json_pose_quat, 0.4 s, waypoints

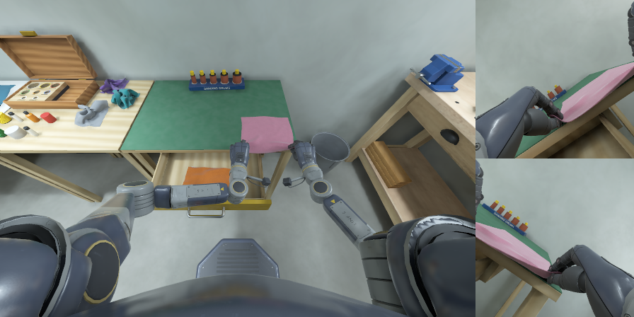R 534 -244 837, 73 7 -68, 68 6 73, 0, tips 17 45 125, 25 53 126, 7 50 125, -10 43 56, -22 42 51. L 535 -30 837, 73 -6 -68, -68 5 -73, 0, tips 14 -43 125, 23 -51 126, 9 -52 126, -10 -43 56, -22 -42 51. Base. Head 0 56. Camera 104 -1 1399, 56 0 -83, 0 -100 0
{"right": {"position": [0.534, -0.244, 0.837], "rotation": [0.269, 0.619, 0.676, 0.295], "gripper": 0.000, "thumb": [0.017, 0.045, 0.125], "index": [0.025, 0.053, 0.126], "middle": [0.007, 0.050, 0.125], "ring": [-0.010, 0.043, 0.056], "little": [-0.022, 0.042, 0.051]}, "left": {"position": [0.535, -0.030, 0.837], "rotation": [0.272, -0.622, 0.672, -0.295], "gripper": 0.000, "thumb": [0.014, -0.043, 0.125], "index": [0.023, -0.051, 0.126], "middle": [0.009, -0.052, 0.126], "ring": [-0.010, -0.043, 0.056], "little": [-0.022, -0.042, 0.051]}, "base": [0.000, 0.000, 0.000], "head": [-0.001, 0.978]}

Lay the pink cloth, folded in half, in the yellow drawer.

{"right": {"position": [0.540, -0.244, 0.860], "rotation": [0.256, 0.624, 0.683, 0.279], "thumb": [0.018, 0.072, 0.114], "index": [0.020, 0.039, 0.121], "middle": [0.005, 0.038, 0.119], "little": [-0.021, 0.042, 0.051]}, "left": {"position": [0.541, -0.030, 0.860], "rotation": [0.257, -0.625, 0.682, -0.278], "thumb": [0.018, -0.068, 0.114], "index": [0.020, -0.037, 0.120], "middle": [0.005, -0.040, 0.119], "little": [-0.021, -0.041, 0.051]}, "head": [0.000, 0.978]}
